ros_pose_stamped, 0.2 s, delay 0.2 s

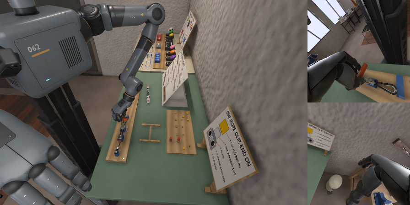R 478 -284 531, 0 0 -100, 100 0 0, 96, tips 17 -13 122, 29 106 123, 6 107 125, -18 107 121. L 239 128 131, 1 0 -100, 36 93 0, 11, tips 18 -31 123, 25 -64 125, 6 -53 123, -13 -42 57. Base. Camera 671 -299 794, -34 65 -68, 88 47 2
right_pose: {position: {x: 0.4781, y: -0.2839, z: 0.5312}, orientation: {x: -0.707, y: -0.707, z: 0.000, w: 0.000}}
right_gripper: {position: 0.0960}
right_thumb: {thumb_x: 0.0168, thumb_y: -0.0127, thumb_z: 0.1219}
right_index: {index_x: 0.0291, index_y: 0.1060, index_z: 0.1235}
right_middle: {middle_x: 0.0056, middle_y: 0.1070, middle_z: 0.1246}
right_ring: {ring_x: -0.0180, ring_y: 0.1068, ring_z: 0.1211}
left_pose: {position: {x: 0.2393, y: 0.1275, z: 0.1312}, orientation: {x: 0.182, y: 0.983, z: 0.001, w: 0.006}}
left_gripper: {position: 0.0106}
left_thumb: {thumb_x: 0.0177, thumb_y: -0.0314, thumb_z: 0.1232}
left_index: {index_x: 0.0250, index_y: -0.0640, index_z: 0.1249}
left_middle: {middle_x: 0.0056, middle_y: -0.0530, middle_z: 0.1234}
left_ring: {ring_x: -0.0135, ring_y: -0.0421, ring_z: 0.0571}
base: {forward: 0.0000, left: 0.0000, turn_left: 0.000}

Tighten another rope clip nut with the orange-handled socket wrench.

right_pose: {position: {x: 0.4769, y: -0.2829, z: 0.5320}, orientation: {x: -0.707, y: -0.707, z: 0.000, w: 0.000}}
left_pose: {position: {x: 0.2389, y: 0.1288, z: 0.1309}, orientation: {x: 0.237, y: 0.972, z: 0.005, w: 0.004}}
left_gripper: {position: 0.0000}
left_thumb: {thumb_x: 0.0196, thumb_y: -0.0583, thumb_z: 0.1127}
left_index: {index_x: 0.0241, index_y: -0.0475, index_z: 0.1192}
left_middle: {middle_x: 0.0056, middle_y: -0.0424, middle_z: 0.1178}
left_ring: {ring_x: -0.0133, ring_y: -0.0413, ring_z: 0.0576}
base: {forward: 0.0000, left: 0.0001, turn_left: 0.000}
